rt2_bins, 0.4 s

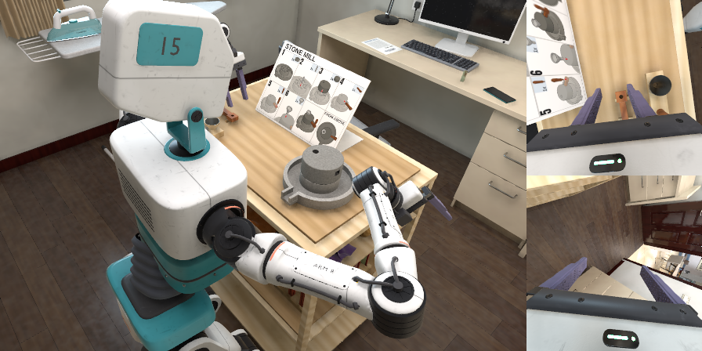R 518 -378 1005, 64 -31 -71, 63 -32 71, 128. L 521 464 972, 11 -28 -95, -99 -2 -11, 60. Base. Camera -256 -682 1780, 48 59 -65, 80 -60 4

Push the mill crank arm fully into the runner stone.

0 128 126 128 128 128 128 0 121 171 103 129 147 135 135 128 128 128
